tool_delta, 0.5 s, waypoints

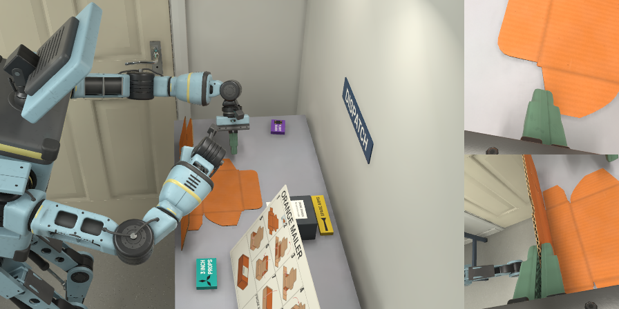R -112 1162 1307, -26 72 65, 96 28 8, 3. L 12 1303 1524, 5 86 -51, -100 1 -8, 0. Base. Camera 2200, 0 65 76, 100 0 0

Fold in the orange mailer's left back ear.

R477430558477498479497 L418497441514505492500 B500500500
